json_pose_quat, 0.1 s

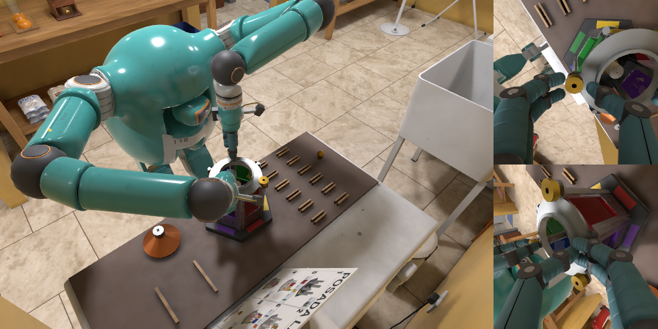R 470 -89 181, -43 52 -74, 48 -56 -67, 0, tips 0 -4 144, 12 4 146, -12 5 146. L 368 -8 191, 0 0 -100, 84 -55 0, 26, tips 0 22 146, 12 -21 146, -12 -21 146. Base. Camera 847 -362 777, -51 44 -74, 65 76 0
{"right": {"position": [0.470, -0.089, 0.181], "rotation": [0.341, -0.875, -0.321, 0.122], "gripper": 0.000, "thumb": [0.000, -0.004, 0.144], "index": [0.012, 0.004, 0.146], "middle": [-0.012, 0.005, 0.146]}, "left": {"position": [0.368, -0.008, 0.191], "rotation": [0.001, -0.880, -0.475, 0.000], "gripper": 0.026, "thumb": [0.000, 0.022, 0.146], "index": [0.012, -0.021, 0.146], "middle": [-0.012, -0.021, 0.146]}, "base": [0.000, 0.000, 0.000]}

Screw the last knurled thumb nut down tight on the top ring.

{"right": {"position": [0.470, -0.089, 0.182], "thumb": [0.000, -0.003, 0.144]}, "left": {"position": [0.368, -0.007, 0.191], "rotation": [0.001, -0.735, -0.678, 0.000], "thumb": [0.000, 0.021, 0.146], "index": [0.012, -0.020, 0.146]}}
